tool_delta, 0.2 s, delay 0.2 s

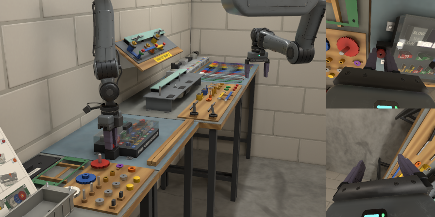R 487 435 2040, 0 100 0, -98 0 -21, 94. L -194 555 1373, 0 100 -1, 39 1 92, 24. Base. Camera 610, 0 29 96, 100 0 0

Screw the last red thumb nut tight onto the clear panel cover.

R500501500 L503500499499502604476 B500500500
